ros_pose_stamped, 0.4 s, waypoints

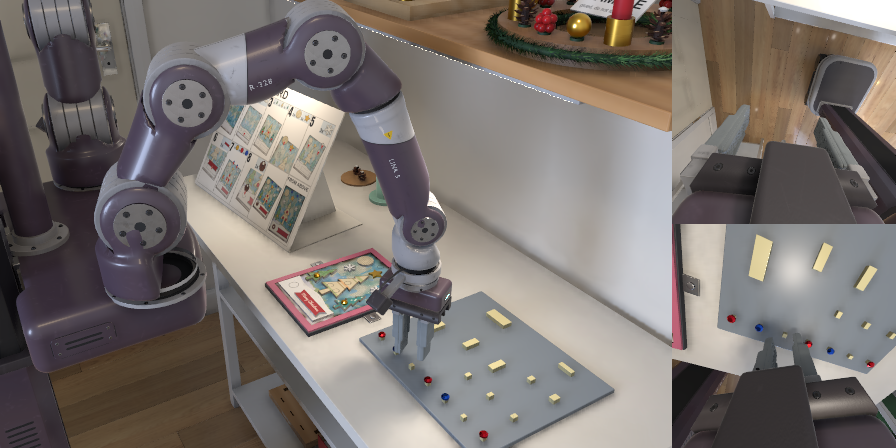R 396 -300 832, 0 2 -100, 51 -86 -2, 26. L 109 448 901, 0 -1 -100, 0 -100 1, 94. Base. Camera -91 -960 1495, 42 77 -48, 87 -49 -3
right_pose: {position: {x: 0.3961, y: -0.3004, z: 0.8324}, orientation: {x: -0.964, y: -0.266, z: -0.004, w: 0.009}}
right_gripper: {position: 0.0260}
left_pose: {position: {x: 0.1094, y: 0.4476, z: 0.9014}, orientation: {x: 1.000, y: 0.000, z: 0.000, w: 0.005}}
left_gripper: {position: 0.0940}
base: {forward: 0.0000, left: 0.0000, turn_left: 0.000}

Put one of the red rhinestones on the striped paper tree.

right_pose: {position: {x: 0.3998, y: -0.4691, z: 0.8289}, orientation: {x: -0.924, y: -0.383, z: -0.003, w: 0.004}}
left_pose: {position: {x: 0.1095, y: 0.4471, z: 0.9017}, orientation: {x: 1.000, y: 0.000, z: 0.000, w: 0.005}}
